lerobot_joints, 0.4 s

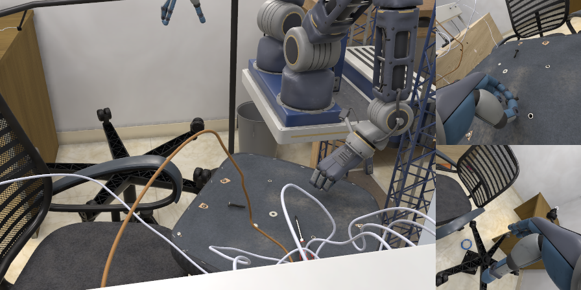R joints -19 -14 10 132 -29 32 50, 521 8 951, 0 0 -100, 100 0 0, 81, tips 13 -10 103, 18 89 104, 3 90 105, -11 90 102. L joints 98 36 -1 134 -103 -44 44, 277 452 690, 17 -28 -94, -87 -49 -1, 0, tips 15 -29 90, 16 -43 91, 6 -37 56, -9 -35 50. Torso joints 360. Camera 651 1224 1289, -16 -84 -51, -98 18 1
{"right_j1.pos": -19.1, "right_j2.pos": -13.8, "right_j3.pos": 10.1, "right_j4.pos": 131.9, "right_j5.pos": -28.9, "right_j6.pos": 32.1, "right_j7.pos": 50.2, "right_grip.pos": 100, "right_thumb_x.pos": 12.5, "right_thumb_y.pos": -10.3, "right_thumb_z.pos": 103.3, "right_index_x.pos": 17.8, "right_index_y.pos": 89.0, "right_index_z.pos": 104.3, "right_middle_x.pos": 3.3, "right_middle_y.pos": 89.6, "right_middle_z.pos": 105.3, "right_ring_x.pos": -10.6, "right_ring_y.pos": 89.9, "right_ring_z.pos": 102.2, "left_j1.pos": 98.0, "left_j2.pos": 35.6, "left_j3.pos": -1.5, "left_j4.pos": 134.4, "left_j5.pos": -103.4, "left_j6.pos": -44.0, "left_j7.pos": 44.0, "left_grip.pos": 0, "left_thumb_x.pos": 14.9, "left_thumb_y.pos": -29.5, "left_thumb_z.pos": 90.5, "left_index_x.pos": 15.9, "left_index_y.pos": -43.4, "left_index_z.pos": 91.4, "left_middle_x.pos": 5.8, "left_middle_y.pos": -36.7, "left_middle_z.pos": 56.2, "left_ring_x.pos": -8.9, "left_ring_y.pos": -34.6, "left_ring_z.pos": 50.2, "t1.pos": 359.6}

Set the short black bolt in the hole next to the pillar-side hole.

{"right_j1.pos": -19.1, "right_j2.pos": -13.9, "right_j3.pos": 10.0, "right_j4.pos": 131.8, "right_j5.pos": -28.8, "right_j6.pos": 32.2, "right_j7.pos": 50.1, "right_grip.pos": 100, "right_thumb_x.pos": 12.5, "right_thumb_y.pos": -10.3, "right_thumb_z.pos": 103.3, "right_index_x.pos": 17.8, "right_index_y.pos": 89.0, "right_index_z.pos": 104.3, "right_middle_x.pos": 3.3, "right_middle_y.pos": 89.6, "right_middle_z.pos": 105.3, "right_ring_x.pos": -10.6, "right_ring_y.pos": 89.9, "right_ring_z.pos": 102.2, "left_j1.pos": 96.7, "left_j2.pos": 31.8, "left_j3.pos": 0.4, "left_j4.pos": 134.1, "left_j5.pos": -108.1, "left_j6.pos": -39.9, "left_j7.pos": 24.3, "left_grip.pos": 0, "left_thumb_x.pos": 15.0, "left_thumb_y.pos": -31.6, "left_thumb_z.pos": 89.8, "left_index_x.pos": 16.9, "left_index_y.pos": -40.9, "left_index_z.pos": 89.5, "left_middle_x.pos": 5.8, "left_middle_y.pos": -36.7, "left_middle_z.pos": 56.4, "left_ring_x.pos": -8.9, "left_ring_y.pos": -34.6, "left_ring_z.pos": 50.3, "t1.pos": 359.2}
